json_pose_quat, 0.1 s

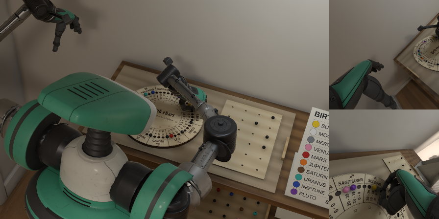R 613 -2 27, 0 1 -100, 67 -74 -1, 0, tips 18 34 106, 19 56 108, 7 44 66, -10 42 59, -22 41 54. L 431 397 286, 0 1 -100, -100 0 0, 96, tips 15 12 123, 21 -106 124, 4 -106 125, -13 -107 122, -28 -104 102. Base. Camera -614 -561 1414, 61 33 -72, 53 -85 5
{"right": {"position": [0.613, -0.002, 0.027], "rotation": [0.004, -0.934, -0.357, -0.002], "gripper": 0.000, "thumb": [0.018, 0.034, 0.106], "index": [0.019, 0.056, 0.108], "middle": [0.007, 0.044, 0.066], "ring": [-0.010, 0.042, 0.059], "little": [-0.022, 0.041, 0.054]}, "left": {"position": [0.431, 0.397, 0.286], "rotation": [0.002, -0.707, 0.708, 0.002], "gripper": 0.096, "thumb": [0.015, 0.012, 0.123], "index": [0.021, -0.106, 0.124], "middle": [0.004, -0.106, 0.125], "ring": [-0.013, -0.107, 0.122], "little": [-0.028, -0.104, 0.102]}, "base": [0.000, 0.000, 0.000]}

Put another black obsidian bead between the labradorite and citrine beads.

{"right": {"position": [0.613, -0.001, 0.020], "rotation": [0.004, -0.934, -0.358, -0.002], "ring": [-0.010, 0.041, 0.059], "little": [-0.021, 0.041, 0.054]}}
